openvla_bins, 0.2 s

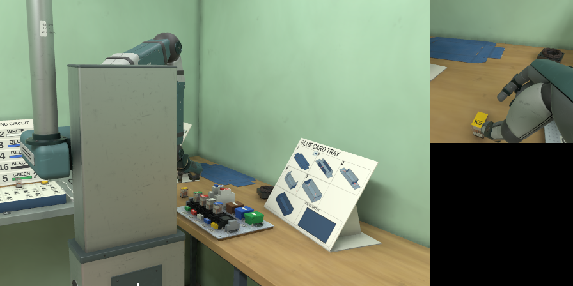R -108 145 1731, -28 64 72, 91 -6 41, 25, tips 15 19 124, 15 74 125, 7 43 74. Base. Camera 556, 2 -98 -19

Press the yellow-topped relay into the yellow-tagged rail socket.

124 133 137 129 126 129 67 128 128 128 128 128 128 128 128 128 128 128 128
